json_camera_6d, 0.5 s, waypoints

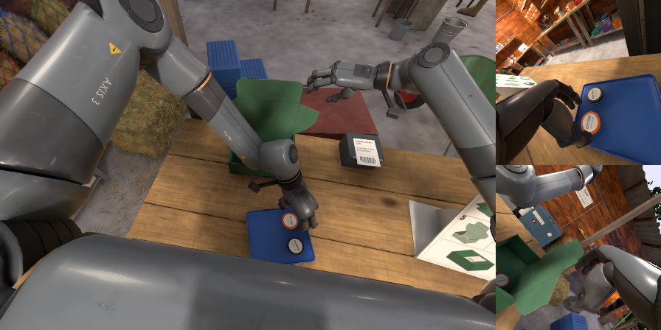R 215 -213 565, -39 6 92, -87 -34 -35, 58, tips 17 9 123, 27 84 125, 6 84 124, -13 40 67. L 134 152 572, 0 51 86, -69 -62 37, 59, tips 17 -9 124, 27 -85 125, 6 -85 125, -13 -40 67. Base. Head 9 59. Camera 635, 0 -51 -86
{"right": {"position": [0.215, -0.213, 0.565], "rotation": [-0.292, 0.939, -0.183, -0.873, -0.340, -0.349], "gripper": 0.058, "thumb": [0.017, 0.009, 0.123], "index": [0.027, 0.084, 0.125], "middle": [0.006, 0.084, 0.124], "ring": [-0.013, 0.040, 0.067]}, "left": {"position": [0.134, 0.152, 0.572], "rotation": [-0.724, 0.589, -0.358, -0.689, -0.623, 0.370], "gripper": 0.059, "thumb": [0.017, -0.009, 0.124], "index": [0.027, -0.085, 0.125], "middle": [0.006, -0.085, 0.125], "ring": [-0.013, -0.040, 0.067]}, "base": [0.000, 0.000, 0.000], "head": [0.153, 1.030]}

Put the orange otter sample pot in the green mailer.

{"right": {"position": [0.215, -0.213, 0.565], "rotation": [-0.292, 0.939, -0.183, -0.873, -0.340, -0.349], "gripper": 0.059, "thumb": [0.017, 0.009, 0.123], "index": [0.027, 0.084, 0.125], "middle": [0.006, 0.085, 0.124], "ring": [-0.013, 0.041, 0.066]}, "left": {"position": [0.135, 0.178, 0.610], "rotation": [-0.724, 0.589, -0.359, -0.690, -0.622, 0.370], "gripper": 0.059, "thumb": [0.017, -0.010, 0.124], "index": [0.027, -0.084, 0.125], "middle": [0.006, -0.085, 0.125], "ring": [-0.013, -0.040, 0.067]}, "base": [0.000, 0.000, 0.000], "head": [0.153, 1.030]}
